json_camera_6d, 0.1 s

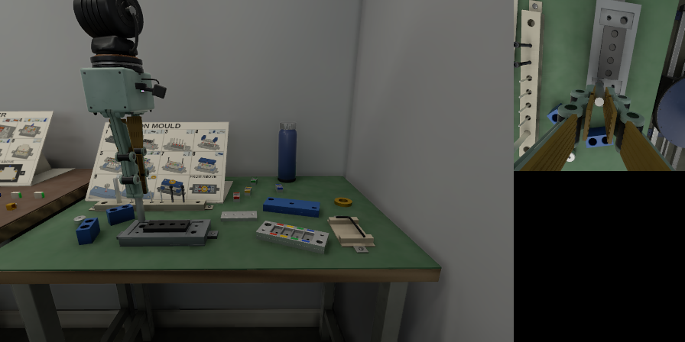R -268 33 564, 1 96 28, 0 28 -96, 14. Base. Camera 1089, -1 -96 -28
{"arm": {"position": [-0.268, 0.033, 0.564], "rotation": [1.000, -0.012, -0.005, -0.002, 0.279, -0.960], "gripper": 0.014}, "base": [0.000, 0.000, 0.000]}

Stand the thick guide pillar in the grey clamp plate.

{"arm": {"position": [-0.268, 0.043, 0.567], "rotation": [1.000, -0.010, -0.004, -0.001, 0.279, -0.960], "gripper": 0.008}, "base": [0.000, 0.000, 0.000]}
